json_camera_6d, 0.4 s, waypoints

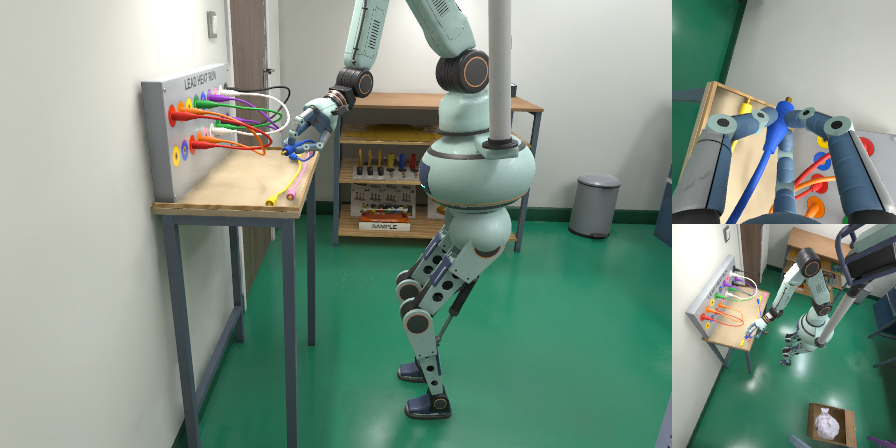R -104 -193 1246, -61 70 -37, -76 -65 2, 14, tips 0 -16 146, 8 5 143, -15 11 146. Base. Camera 1245, 1 -93 -36
{"arm": {"position": [-0.104, -0.193, 1.246], "rotation": [0.219, -0.294, -0.930, -0.763, -0.646, 0.025], "gripper": 0.014, "thumb": [0.000, -0.016, 0.146], "index": [0.008, 0.005, 0.143], "middle": [-0.015, 0.011, 0.146]}, "base": [0.000, 0.000, 0.000]}

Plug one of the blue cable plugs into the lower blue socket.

{"arm": {"position": [-0.088, -0.185, 1.230], "rotation": [0.033, -0.154, -0.987, -0.501, -0.857, 0.117], "gripper": 0.013, "thumb": [0.000, 0.008, 0.131], "index": [-0.014, -0.009, 0.125], "middle": [0.014, -0.009, 0.124]}, "base": [0.000, 0.000, 0.000]}
